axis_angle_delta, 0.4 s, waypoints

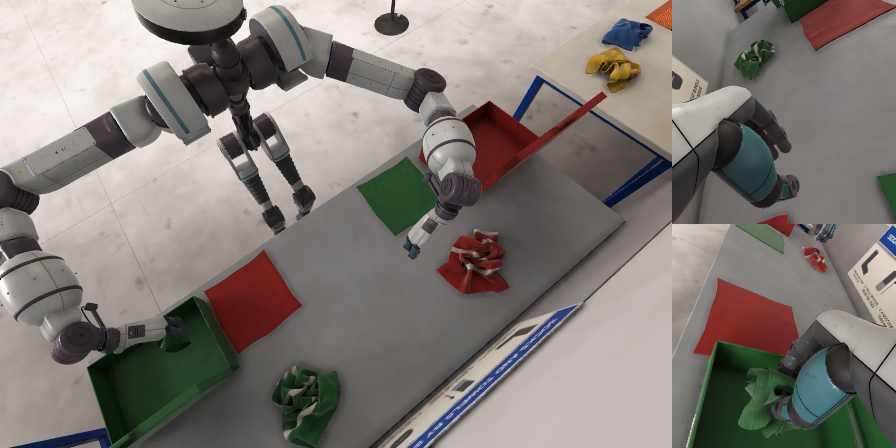R 500 -602 974, 0 0 -100, 37 93 0, 16, tips 19 35 153, 31 70 155, 6 73 155. L 751 201 997, -2 9 -100, -20 98 9, 32, tips 21 -32 153, 30 -84 154, 6 -84 155. Base. Camera 948 -192 1988, -38 20 -90, 59 80 -7

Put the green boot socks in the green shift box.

right position: -0.8 0.6 -5.0; rotation: 0.25 -0.56 -0.79 0.3; gripper: 0.1; thumb: 0.4 1.9 -0.5; index: -0.2 -1.1 -0.4; middle: 0.0 -0.6 -0.3
left position: 0.0 0.0 0.0; rotation: 0.92 0.27 -0.29 0.2; gripper: 3.3; thumb: 0.0 0.0 0.0; index: 0.0 0.0 0.0; middle: 0.0 0.0 0.0
base: 0.0 0.0 0.0
